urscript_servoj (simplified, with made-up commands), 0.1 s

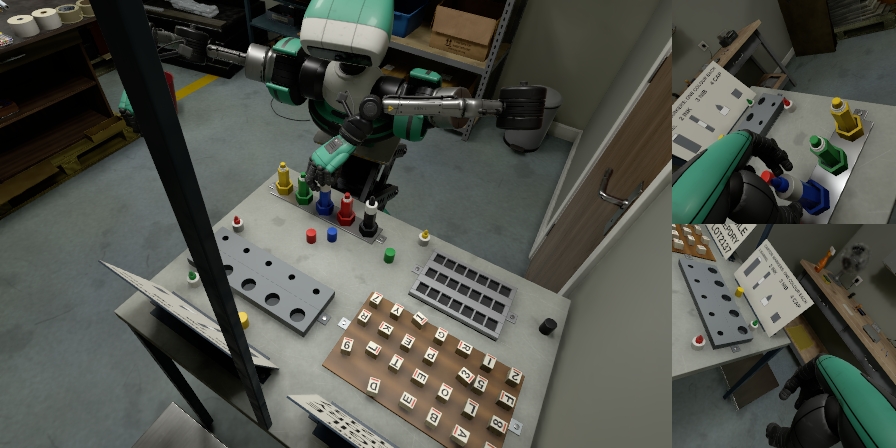R joints 135 71 -90 97 102 -80 4, 549 -308 1062, 0 0 -100, 90 43 0, 17, tips 15 24 124, 15 69 125, 6 43 74, -10 40 66, -22 39 60. L joints 157 57 -117 136 98 -55 43, 415 75 967, -1 0 -100, -80 60 1, 35, tips 15 -22 124, 23 -72 125, 6 -72 126, -10 -40 66, -22 -39 59. Torso joints 138. Base. Camera 1084 399 1639, -61 -26 -75, -43 90 3
right: servoj([2.3611, 1.2340, -1.5655, 1.6967, 1.7733, -1.3883, 0.0740])
right: rq_move(210)
right: set_thumb([0.015, 0.024, 0.124])
right: set_index([0.015, 0.069, 0.125])
right: set_middle([0.006, 0.043, 0.074])
right: set_ring([-0.010, 0.040, 0.066])
right: set_little([-0.022, 0.039, 0.060])
left: servoj([2.7440, 0.9918, -2.0340, 2.3668, 1.7077, -0.9667, 0.7427])
left: rq_move(161)
left: set_thumb([0.015, -0.022, 0.124])
left: set_index([0.023, -0.072, 0.125])
left: set_middle([0.006, -0.072, 0.126])
left: set_ring([-0.010, -0.040, 0.066])
left: set_little([-0.022, -0.039, 0.059])
set_torso([0.138])
set_base([0.000, 0.000, 0.0000])

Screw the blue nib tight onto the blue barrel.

right: servoj([2.3587, 1.2356, -1.5667, 1.6973, 1.7730, -1.3856, 0.0726])
right: set_middle([0.006, 0.044, 0.075])
right: set_ring([-0.010, 0.040, 0.065])
right: set_little([-0.021, 0.039, 0.060])
left: servoj([2.6552, 0.8755, -1.8890, 2.3963, 1.5228, -1.2495, 1.3540])
left: rq_move(162)
left: set_little([-0.021, -0.039, 0.059])
set_torso([0.139])
set_base([0.000, 0.000, -0.0001])
